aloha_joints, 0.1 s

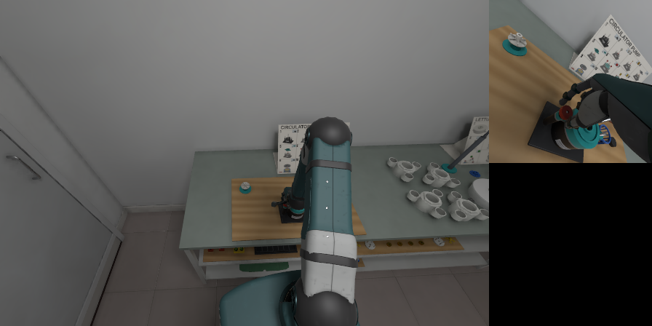R joints 19 56 121 -33 0, 515 -140 872, 0 0 -100, 95 -32 0, 5, tips 0 32 125, 31 60 125, 6 44 77. Torso joints 787. Camera 19 158 1739, 67 -12 -73, -18 -98 0
[0.330, 0.972, 2.105, -0.583, -0.003, 0.05, 0.000, 0.032, 0.125, 0.031, 0.060, 0.125, 0.006, 0.044, 0.077, 0.787]

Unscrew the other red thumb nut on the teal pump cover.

[0.329, 0.973, 2.105, -0.584, -0.003, 0.16, 0.013, 0.025, 0.125, 0.019, 0.068, 0.125, 0.006, 0.044, 0.077, 0.787]
